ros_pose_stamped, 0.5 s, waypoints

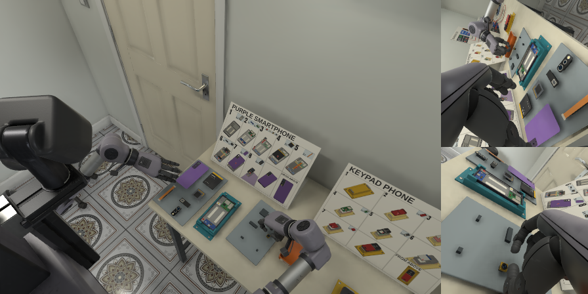R 573 -260 39, 0 6 -100, 22 97 6, 6, tips 15 31 108, 22 62 110, 5 43 74, -11 40 67, -27 37 60. L 469 190 143, 57 -1 -82, -10 99 -8, 96, tips 15 12 123, 26 -105 124, 5 -106 125, -16 -106 122, -40 -102 103. Base. Camera 142 -369 1021, 50 41 -76, 64 -77 1
right_pose: {position: {x: 0.5734, y: -0.2598, z: 0.0386}, orientation: {x: -0.109, y: -0.994, z: -0.029, w: 0.002}}
right_gripper: {position: 0.0063}
right_thumb: {thumb_x: 0.0154, thumb_y: 0.0313, thumb_z: 0.1084}
right_index: {index_x: 0.0222, index_y: 0.0618, index_z: 0.1096}
right_middle: {middle_x: 0.0050, middle_y: 0.0434, middle_z: 0.0739}
right_ring: {ring_x: -0.0113, ring_y: 0.0401, ring_z: 0.0666}
right_little: {little_x: -0.0270, little_y: 0.0373, little_z: 0.0595}
left_pose: {position: {x: 0.4690, y: 0.1896, z: 0.1426}, orientation: {x: -0.058, y: 0.952, z: -0.025, w: 0.298}}
left_gripper: {position: 0.0960}
left_thumb: {thumb_x: 0.0151, thumb_y: 0.0120, thumb_z: 0.1231}
left_index: {index_x: 0.0259, index_y: -0.1055, index_z: 0.1244}
left_middle: {middle_x: 0.0050, middle_y: -0.1062, middle_z: 0.1253}
left_ring: {ring_x: -0.0161, ring_y: -0.1064, ring_z: 0.1217}
left_little: {little_x: -0.0397, little_y: -0.1021, little_z: 0.1032}
base: {forward: 0.0000, left: 0.0000, turn_left: 0.000}

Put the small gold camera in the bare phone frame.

right_pose: {position: {x: 0.5733, y: -0.2614, z: 0.0147}, orientation: {x: -0.121, y: -0.992, z: -0.026, w: 0.002}}
right_thumb: {thumb_x: 0.0155, thumb_y: 0.0316, thumb_z: 0.1079}
right_index: {index_x: 0.0223, index_y: 0.0610, index_z: 0.1091}
right_middle: {middle_x: 0.0050, middle_y: 0.0434, middle_z: 0.0740}
right_ring: {ring_x: -0.0113, ring_y: 0.0400, ring_z: 0.0662}
right_little: {little_x: -0.0272, little_y: 0.0373, little_z: 0.0589}
left_pose: {position: {x: 0.4690, y: 0.1894, z: 0.1426}, orientation: {x: -0.058, y: 0.952, z: -0.025, w: 0.298}}
left_thumb: {thumb_x: 0.0150, thumb_y: 0.0119, thumb_z: 0.1231}
left_index: {index_x: 0.0259, index_y: -0.1054, index_z: 0.1244}
base: {forward: 0.0000, left: -0.0001, turn_left: 0.000}
